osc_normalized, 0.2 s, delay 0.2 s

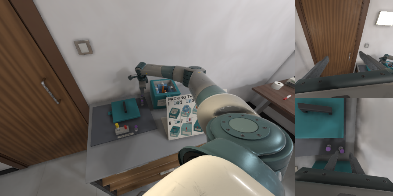R 718 -491 925, 19 -12 -97, 83 -51 23, 44. L 436 473 1554, 89 -36 -27, -32 -93 20, 128. Base. Head -40 44. Camera 118 -52 1570, 55 -46 -70, -64 -77 0

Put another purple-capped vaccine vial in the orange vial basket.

[-0.001, 0.008, -0.091, 0.000, 0.000, 0.000, 0.31, 0.000, 0.000, 0.000, 0.000, 0.000, 0.000, -1.00, 0.000, 0.000, 0.000, 0.000, 0.000]
